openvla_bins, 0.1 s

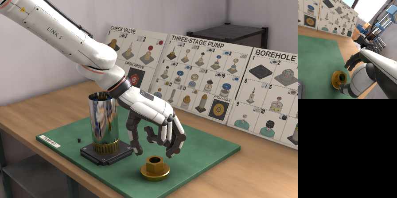R 15 136 1021, 3 93 37, 100 -1 -6, 62, tips 21 25 176, 34 108 178, 9 108 178, -14 57 94, -30 56 84. Base. Camera 594, -4 -93 -36

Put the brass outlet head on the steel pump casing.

129 134 131 127 128 127 115 128 128 128 128 128 128 128 128 128 128 128 128 128 128 128 128 128 128
